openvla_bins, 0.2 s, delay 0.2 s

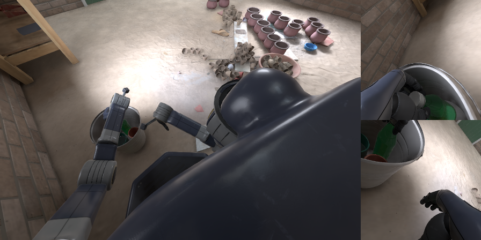R -104 16 724, 19 53 82, -54 -64 54, 90, tips 15 -6 124, 21 99 125, 4 100 126, -12 100 121, -28 100 105. L -382 -12 739, -1 47 88, 99 14 -7, 22, tips 15 -27 124, 20 -64 126, 4 -65 125, -12 -58 122, -28 -60 109. Camera 864, 0 -49 -87

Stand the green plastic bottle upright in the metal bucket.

128 128 128 128 128 128 240 128 128 128 128 128 128 128 128 128 128 128 128 128 128 128 128 131 133 128 128 128 19 128 128 128 128 128 128 128 128 128 128 128 128 128 128 128
